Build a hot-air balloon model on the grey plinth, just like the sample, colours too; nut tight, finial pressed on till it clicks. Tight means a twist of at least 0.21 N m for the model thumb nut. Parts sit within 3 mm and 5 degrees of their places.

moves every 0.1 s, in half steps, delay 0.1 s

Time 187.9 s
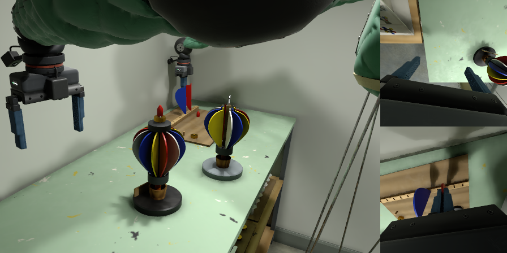C521 R499611656506600497538501592003e601500610 L438570401501600500560500580110e511493298

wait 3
R504496498500500500500
hold
R504494498
hold
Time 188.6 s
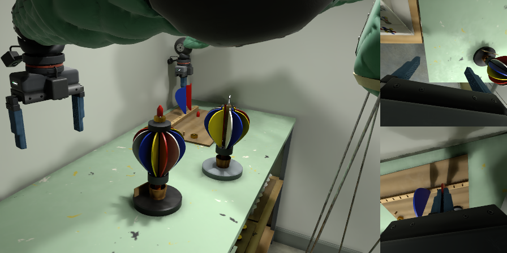C521 R499611656506600497538500592003e602500610 L438570401501600500560500580110e511493298

hold
R504496498
R504494498
R504484498
R502470498e477496485
R502456500
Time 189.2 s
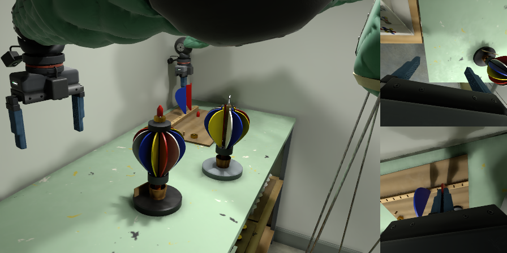C521 R499610656506600498538500593003e602499611 L438570401501600500560500580110e511493298

R502446498
R507438488498496500500
R513428475500492500500e513462513
R523418447500484500500e531444524
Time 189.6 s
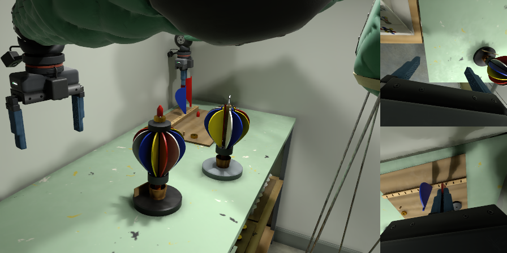C521 R499599654506600497536500593003e607489616 L438570401501600500560500580110e511493298

R534412422500478502500e544436532
R537416406500478500500e543436524
R536418396498478500500e533446518
R532422390498478500500e525448513
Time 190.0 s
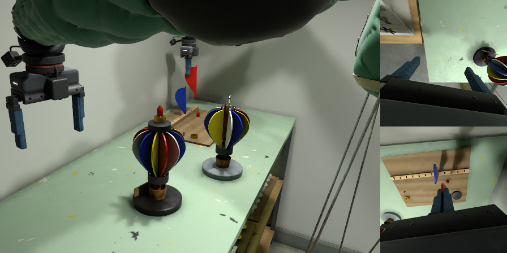C521 R504584641505600499525500597003e618477622 L439570401501600500560500580110e511493298

R530430386498478500500e516460507
R524432383498480500500e506458502
R526444380498482498500
R524444379498482500500
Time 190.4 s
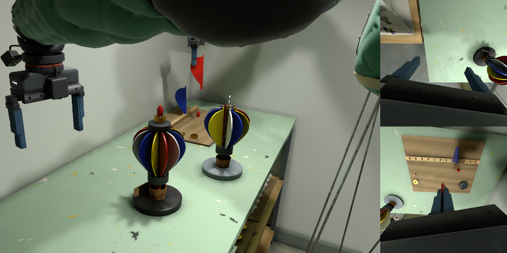C521 R510570618505600500510500600003e625465625 L438570401501600500560499580110e511494298

R521446375498482500500
R517452373498484500500e475474489
R515456371500486500500e461476484
R513460371500488500500e457478482
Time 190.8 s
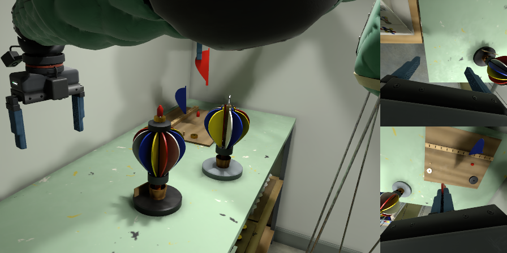C521 R514558589504600500496500600003e625456624 L439570401500600500560500580110e511494298

R513464369498488500500e453482480
R513468371498488500500e447484477
R511470371498488500500e440486473
R511472367500490500500e428490466
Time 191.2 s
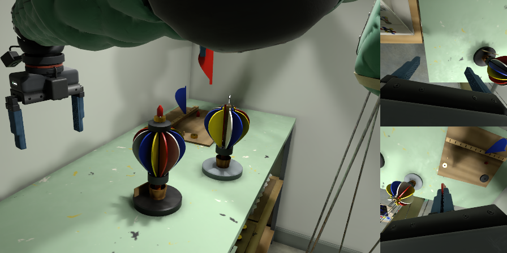C521 R516552566504600500489500599003e620452621 L438570401501600500560500580110e511494298

R509474369500490500500e426492464
R509480367498488500500e422492458
R509484369498486500500
R511488367498482500500
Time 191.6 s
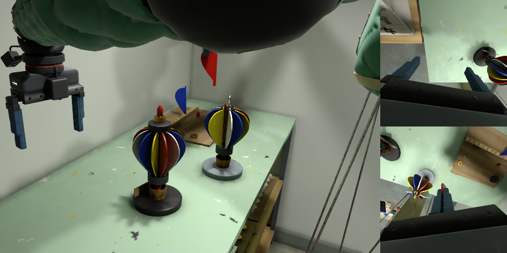C521 R517547538504600501481500598003e607448615 L438570401500600500560500580110e511494298

R511492369500480500500
R513506369498474502500e411510441
R515516371498468502500e410516437
R520536379498458502500e412530435
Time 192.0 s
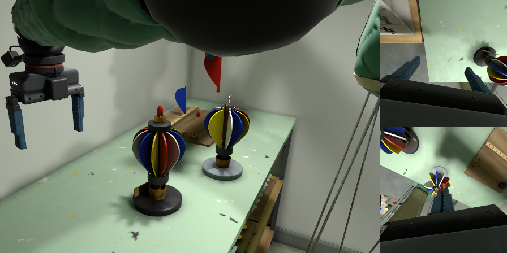C521 R519546510503600501466500594003e590448604 L438570401501600500560500580110e511494298

R522558387498446502500e416548436
R524584417498436502500e431562446
R527604448498430502500e452574463
R529616484496432502500e473576479
